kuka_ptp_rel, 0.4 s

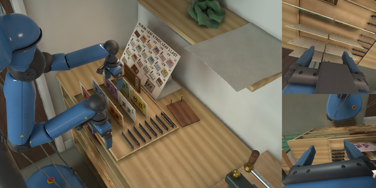R joints 20 -23 137 0 -114 -20, 269 -283 1033, 0 0 -100, 0 100 0, 94. L joints -25 24 78 0 -102 25, 532 2 1001, 0 0 -100, 0 -100 0, 94. Torso joints 845. Base. Camera -114 -1011 2136, 44 54 -72, 78 -63 1

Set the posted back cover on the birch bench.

R: PTP_REL {A1 0.23, A2 0.10, A3 -0.17, A4 0.05, A5 0.04, A6 -0.21}
L: PTP_REL {A1 -0.08, A2 0.12, A3 -0.26, A4 -0.04, A5 0.10, A6 0.07}
SET_base({forward 0.0, left -3.5, turn_left 1.36})
